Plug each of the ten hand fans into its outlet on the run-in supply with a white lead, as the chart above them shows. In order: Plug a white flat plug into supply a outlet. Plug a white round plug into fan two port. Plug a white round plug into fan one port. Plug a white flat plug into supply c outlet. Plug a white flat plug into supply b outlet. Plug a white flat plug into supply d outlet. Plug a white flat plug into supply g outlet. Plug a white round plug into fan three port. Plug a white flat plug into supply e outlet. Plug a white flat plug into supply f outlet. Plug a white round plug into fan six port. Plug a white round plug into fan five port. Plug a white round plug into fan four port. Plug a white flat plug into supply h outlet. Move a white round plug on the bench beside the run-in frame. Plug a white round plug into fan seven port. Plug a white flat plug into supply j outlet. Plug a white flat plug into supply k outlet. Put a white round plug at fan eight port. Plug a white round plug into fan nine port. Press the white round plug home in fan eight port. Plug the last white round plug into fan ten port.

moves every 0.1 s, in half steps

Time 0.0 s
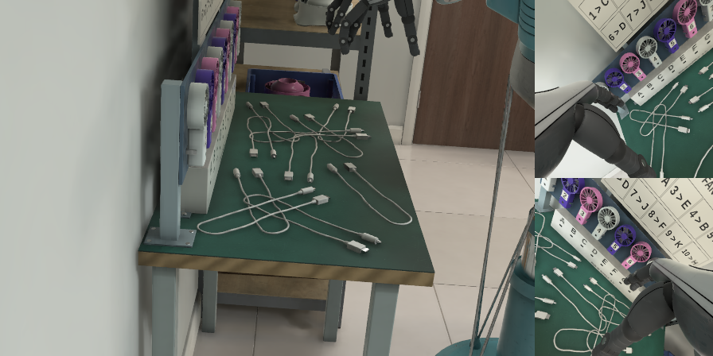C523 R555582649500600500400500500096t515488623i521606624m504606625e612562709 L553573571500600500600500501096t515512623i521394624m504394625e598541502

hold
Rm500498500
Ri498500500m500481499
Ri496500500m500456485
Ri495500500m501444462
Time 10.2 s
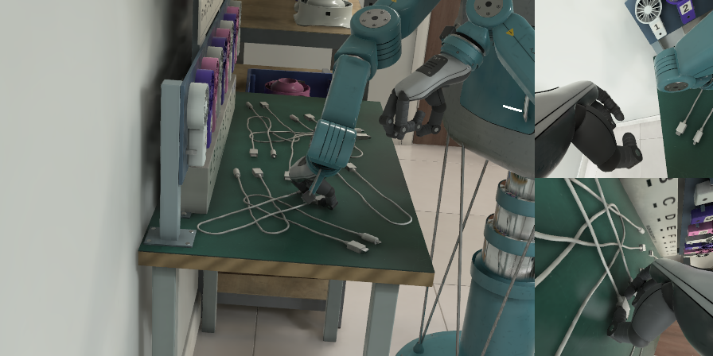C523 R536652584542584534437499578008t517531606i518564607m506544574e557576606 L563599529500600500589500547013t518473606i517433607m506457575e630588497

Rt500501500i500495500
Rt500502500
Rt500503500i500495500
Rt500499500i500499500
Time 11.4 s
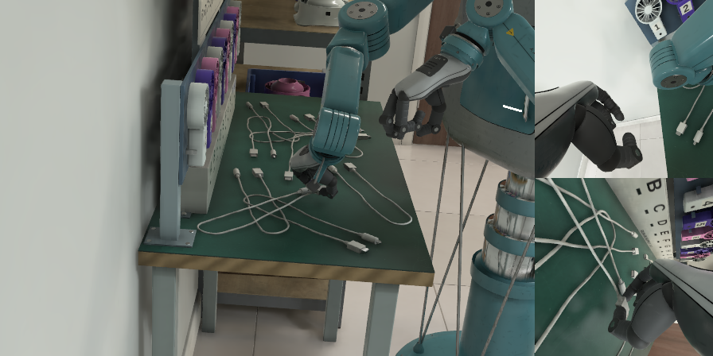C523 R536645583540584536433500574004t518533607i518561608m506544568e552574610 L563599529500600500589500546013t518473606i517433607m506457575e630588497

R485476501500470500500t500510494i502490494m500500497
R484480499500464500500m500500497
R482480500500464498500m500500497
R482480500500464498500
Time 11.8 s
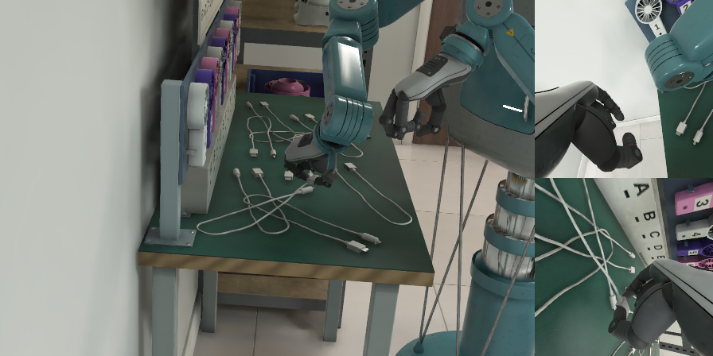C523 R532641584530584545416500555004t518533606i518560608m506544564e547571614 L563599529500600500589500547013t518473606i517433607m506457575e630588497

R482480500500462500500
R480480498500462500500t501510495m500501499
R478482497500462500500
R478482497500462500500
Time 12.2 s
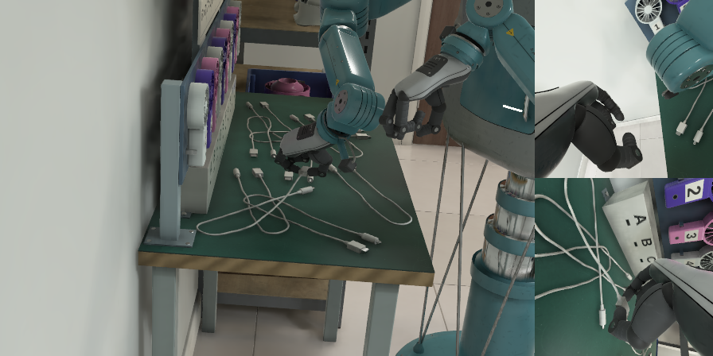C523 R527637584516584552404500529005t518533606i518560608m506545563e542567617 L563599529500600500589500547013t518473606i517433607m506457575e630588497

R480482500500464500500
R480484498500464500500
R478484497500464500500
R478484497500464500500
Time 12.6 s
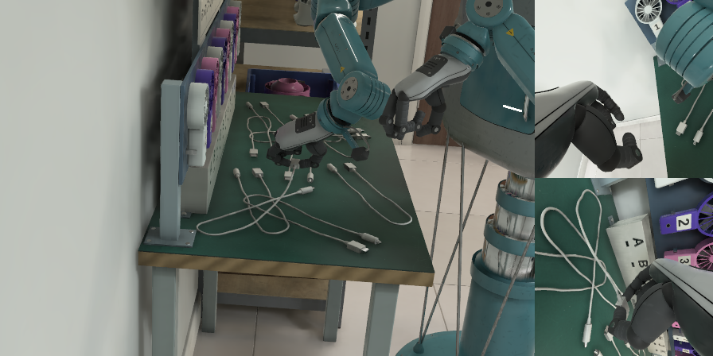C523 R522633583501584554400500502005t518533606i518560608m506545563e538562622 L563599529500600500589500547013t518473606i517433607m506457575e630588497

R478486497500464500500
R477488495500464500500
R477488495500464500500
R477490495500462500500
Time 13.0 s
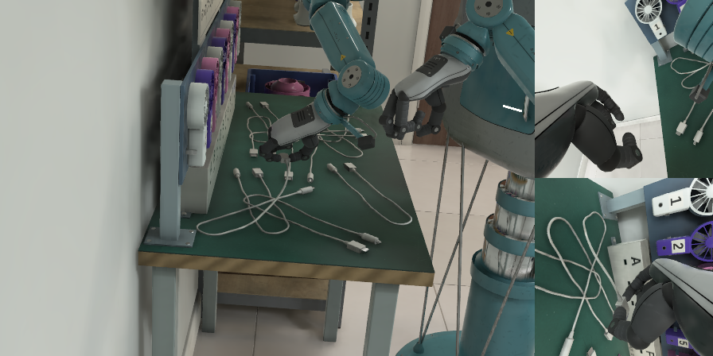C523 R516630582486584553403500475005t518533606i518560608m506545563e534558626 L563599529500600500589500547013t518473606i517433607m506457575e630588497

R474492496500464500500
R475494494498464500500
R475494492498464500500
R475498494500464500500
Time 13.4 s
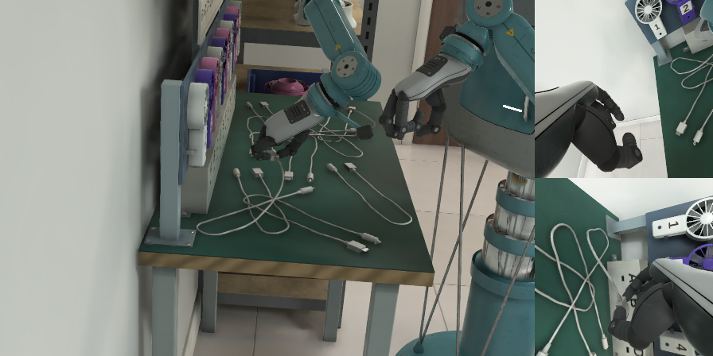C523 R510629580473584547414500450005t518533606i518560608m506545563e531554633 L563599529500600500589500547013t518473606i517433607m506457575e630588497

R475500492500464500500
R475502492500464500500
R475506492500464500500
R475508492498464500500
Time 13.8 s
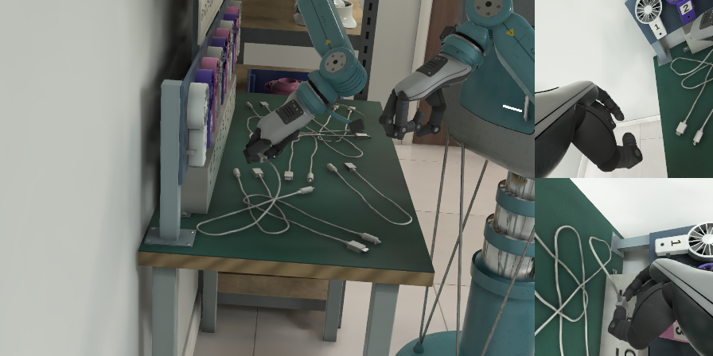C523 R505630578461584538430500429005t518533606i518560608m506545563e529551639 L563599529500600500589500547013t518473606i517433607m506457575e630588497

R477510491498464500500e492490527
R479514491500462500500t500511495i502489494e494490525
R479518491500462500500t500510495i502490494e496496528
R479518493498462500500t500511495i503489494e496500526
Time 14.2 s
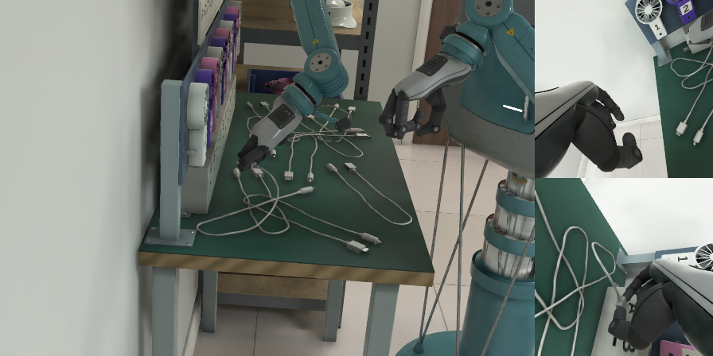C523 R500633576452584526452500412005t518533606i518560608m506545563e528550644 L563599529500600500589500547013t518473606i517433607m506457575e630588497

R483522494498464500500i502489494
R485522493500464500500t500513493i502487492
R487522495500464500500t501511495i501489494
R489522495498464500500t501510495i502490494e500522529
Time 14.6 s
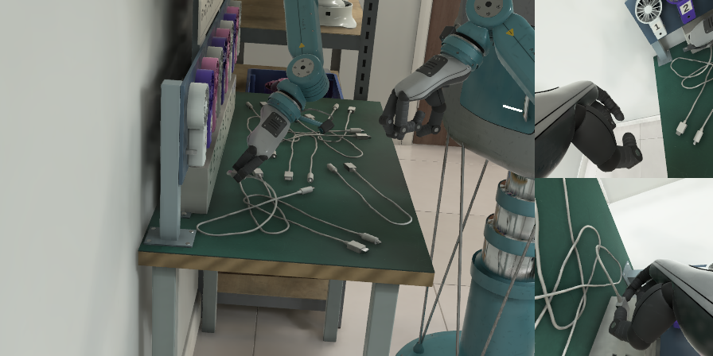C523 R496638574447584512477500403005t517533606i518560608m506545563e527551648 L563599529500600500589500547013t518473606i517433607m506457575e630588497

R490524498498464500500t501512494i503488493e500522527
R486520499500472500500t501514492i502486491e501514515
R480512500500482500500t501514493
R478506499t501510495i501490494m500501499
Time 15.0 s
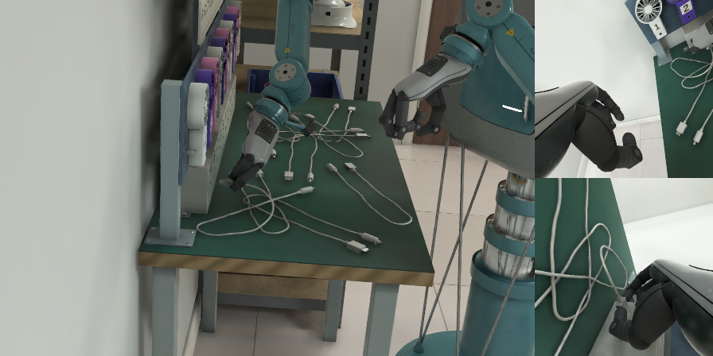C523 R494641573445584503495500400005t517533606i518560608m506545563e527554652 L563599529500600500589500547013t518473606i517433607m506457575e630588497

R479502502500496500500
R487500501
hold
hold
hold
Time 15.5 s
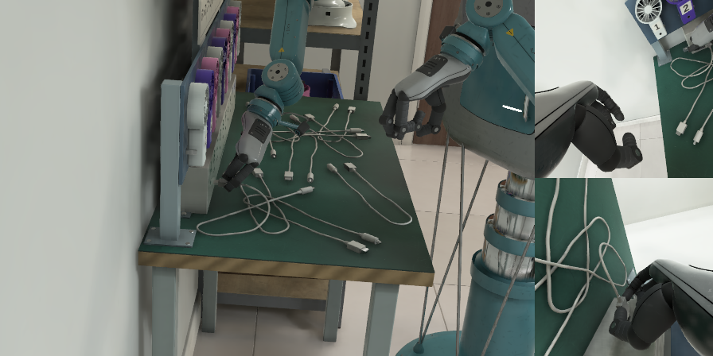C523 R491641574445584502496500400005t517533606i518560608m506546562e527554651 L563599529500600500589500547013t518473606i517433607m506457575e630588497

R498500500493502496500
R495500503489502495500
R493500505490500498500
R491500502
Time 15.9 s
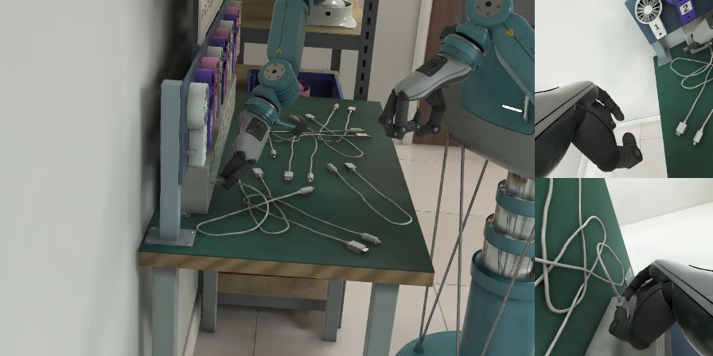C523 R490641574447585497496494400005t517533606i518560608m506546562e528557655 L563599529500600500589500547013t518473606i517433607m506457575e630588497

hold
R495500497
R492500500
R489500504
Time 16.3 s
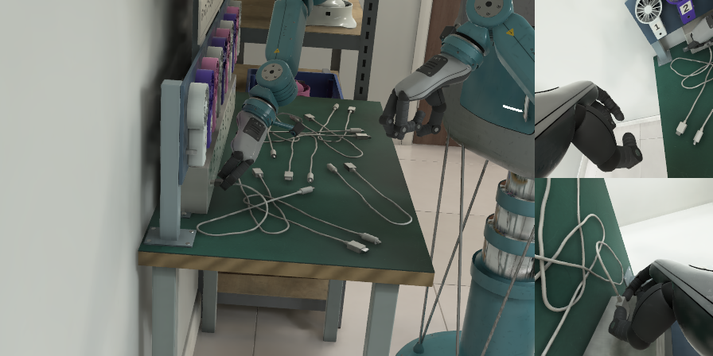C523 R489642574447585497496494400005t518533606i518560608m506546562e528557655 L563599529500600500589500547013t518473606i517433607m506457575e630588497

R487500503t501512494i502488493m500499501
R483500502t501514493i502486492
R481500504t501517491i503484490
R478498505t501519490i504482489
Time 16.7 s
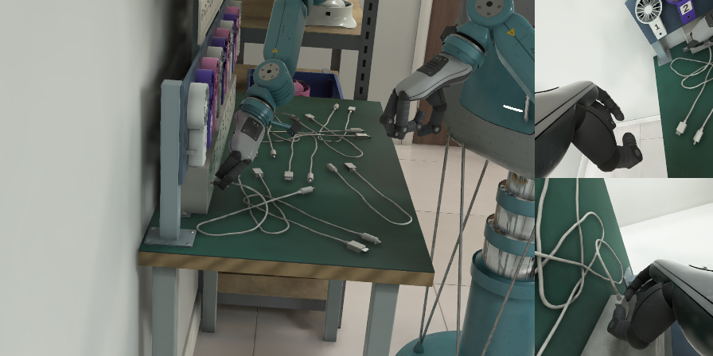C523 R488641574448585496497494400005t519533606i518560607m506545563e528557654 L563599529500600500589500547013t518473606i517433607m506457575e630588497

R476500507t501521488i505480487
R474500505t500522487i504480486
Rt500522487
hold
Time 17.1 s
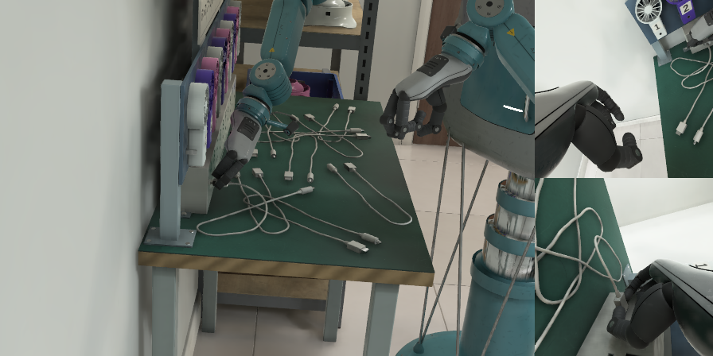C523 R486641574448585497497494400005t520533606i519560607m506545563e528557654 L563599529500600500589500547013t518473606i517433607m506457575e630588497

hold
R485500505
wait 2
R480500506
R478500507
hold
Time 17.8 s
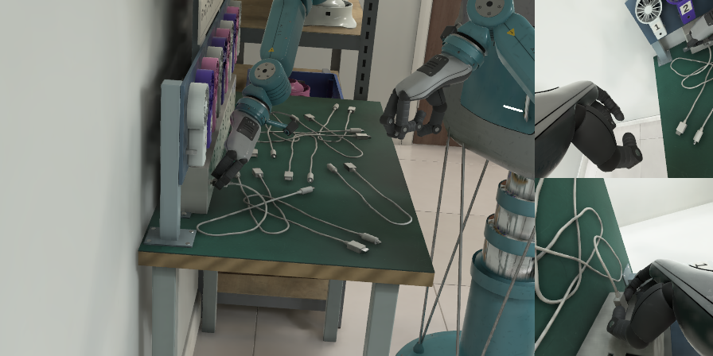C523 R486641574448585496497494400005t520533606i519560607m506545563e528557654 L563599529500600500589500547013t518473606i517433607m506457575e630588497

hold
R476500507
R474500509
hold
hold
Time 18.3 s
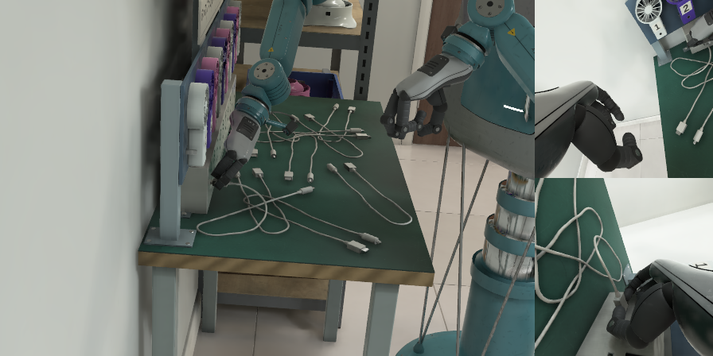C523 R486641574448585496497494400005t520533606i519560607m506545563e528557653 L563599529500600500589500547013t518473606i517433607m506457575e630588497

R487500505t500512494i501489494
R496500501t499500500i500499500
R498500500t500499500i500501500
Rt500498500i500502500
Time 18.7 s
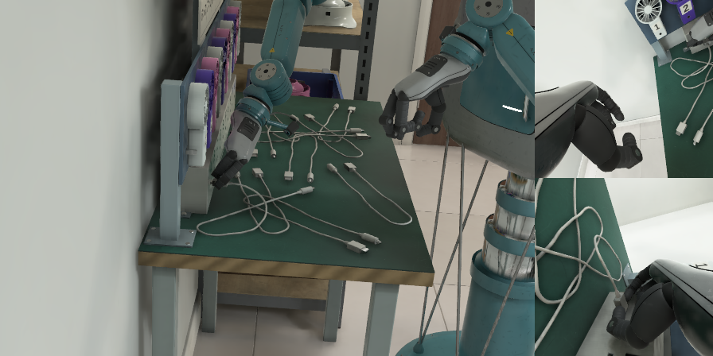C523 R486641574447585497496494400005t520532606i519561607m506545563e528557654 L562599529500600500589500546013t518473606i517433607m506457575e630588497

Rt500497500i500502500
Rt500497500i500503500
Rt500497500
Rt499498500i500503500m500499505
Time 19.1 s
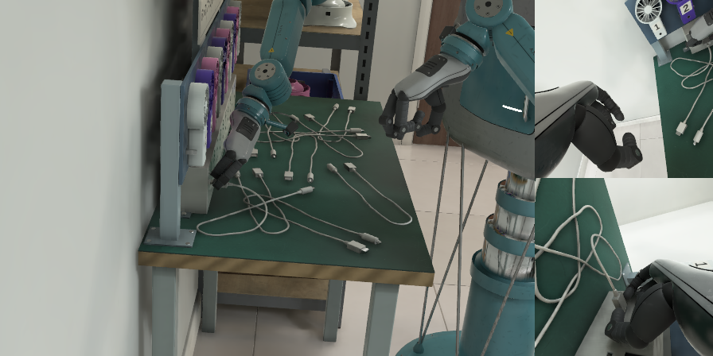C523 R486641574447585497496494400011t520529606i519564607m506545563e528557654 L563599529500600500589500547013t518473606i517433607m506457575e630588497

R502500500t498499500i499502500m500498507
Rt498500500m500498508
R502500500m500500506
Rt499500500m500501504
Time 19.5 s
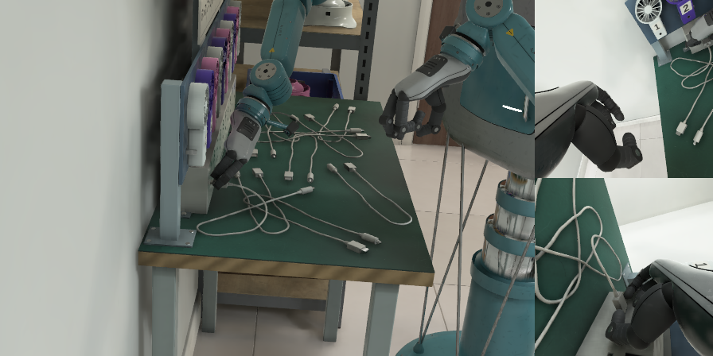C523 R486641574447585497496494400011t518528606i518566607m506543571e528557654 L563599529500600500589500547013t518473606i517433607m506457575e630588497

Rm500501503
hold
R506502499502500500500
R517504498506500499500
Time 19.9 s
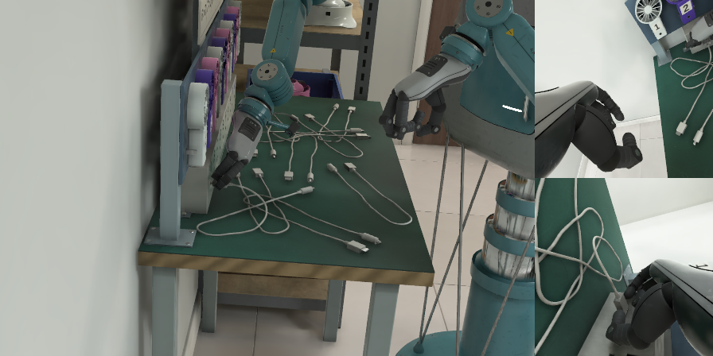C523 R487642574447585498496495400012t518528606i518566607m506543574e528557654 L563599529500600500589500547013t518473606i517433607m506457575e630588497

R525506497508500500500
R528506496506500499500
R521504496506500499500
R511502498
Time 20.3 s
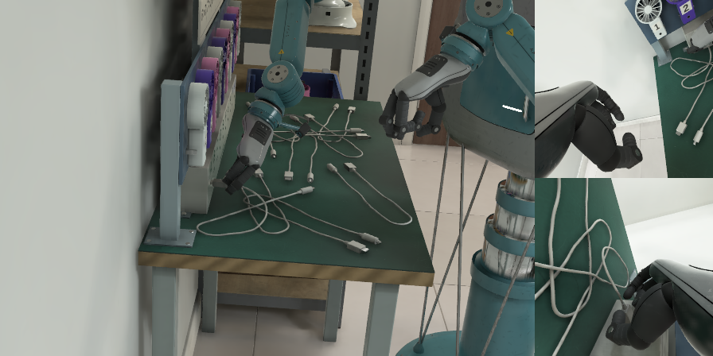C523 R492643573447585502496500400012t518528606i518566607m506543574e527555651 L563599529500600500589500547013t518473606i517433607m506457575e630588497

hold
hold
Rt500505500i500496500
hold
Ri500496500
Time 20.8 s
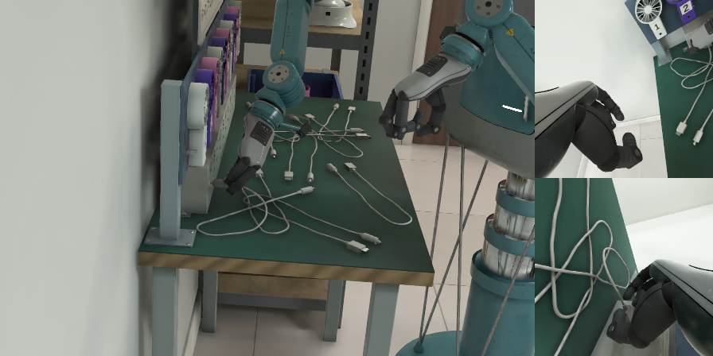C523 R492643573447585502496500400007t518531606i518563607m506543574e527555651 L563599529500600500589500547013t518473606i517433607m506457575e630588497

Ri501496500
Rt500501500i501496500
Rt500502500i501496500
Rt500502500
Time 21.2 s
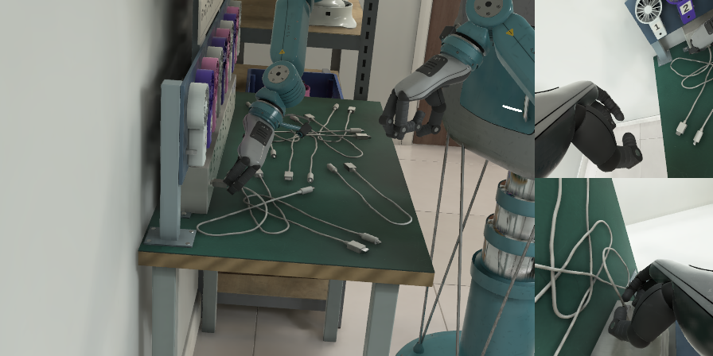C523 R492643573447585502496500400003t518533606i519559607m506543574e527555651 L563599529500600500589500547013t518473606i517433607m506457575e630588497

Rt500503500
Rt500500499
Rt501505497i501494497m500500498
Rt500501500i499500500m500500501
Rt500504499i500496499m500500499
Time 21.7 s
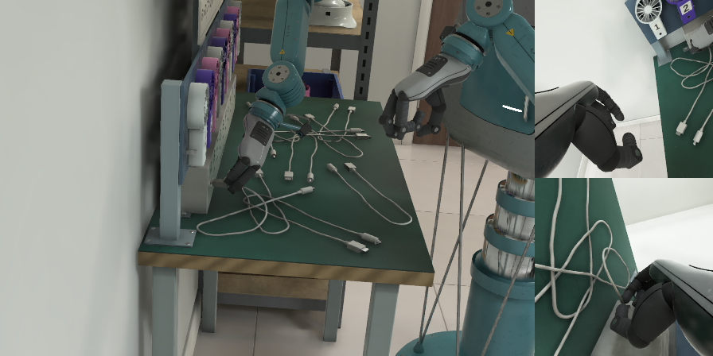C523 R492643573447585502496500400000t518537605i519555606m506543573e527555651 L563599529500600500589500547013t518473606i517433607m506457575e630588497

R498500502t500505498i500496498m500500497
R495498505i501495498
R492496507m500500497
R490496506t500502499i500497499m500500497
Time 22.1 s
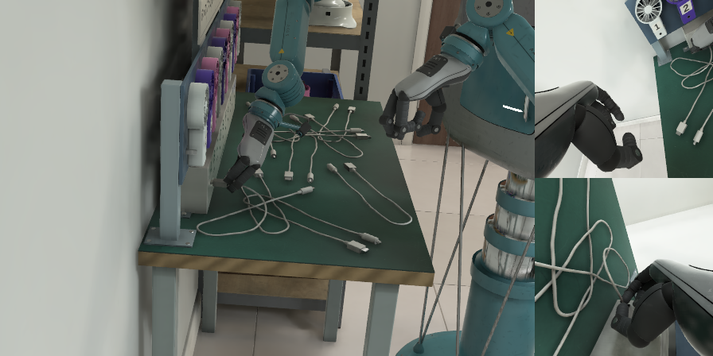C523 R492643574448585502496500400000t518539605i519555606m506544570e527555652 L563599529500600500589500547013t518473606i517433607m506457575e630588497

R487498503t500501500i500498500m500500497
R485498501t500500501i500499500m500500497
R484496500t499499501
R482498506m500501500
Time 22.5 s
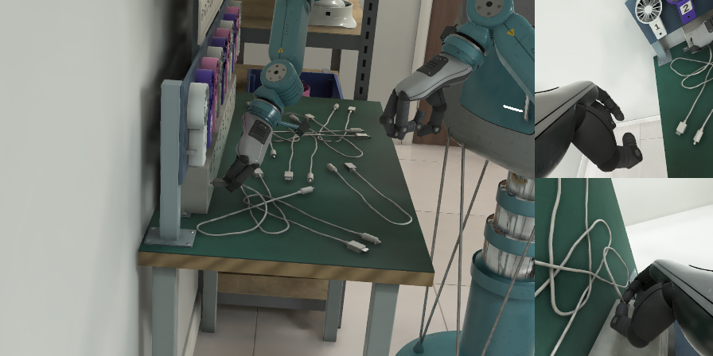C523 R491642573448585502497500400000t519538605i519555607m507544567e527554651 L563599529500600500589500547013t518473606i517433607m506457575e630588497

R480498508t499499501i500500501m500500502
R480500506m500500503
hold
R480500506m500500502
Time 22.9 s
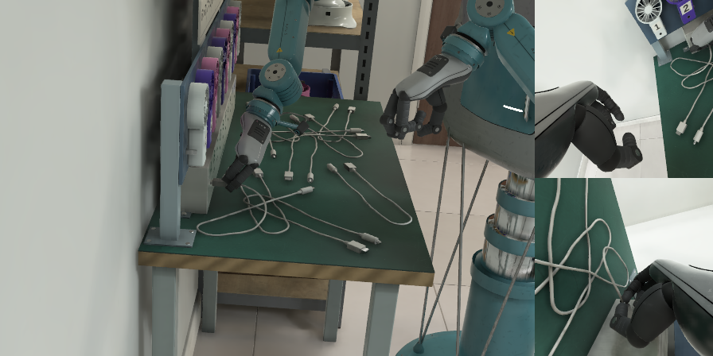C523 R491642574448585502497500400000t519538605i519555607m507544569e527555651 L563599529500600500589500547013t518473606i517433607m506457575e630588497

Rt499499501m500500502
hold
Rm500500502
R489498504t499498501i500502501
Rt499495502i499506501m500500502
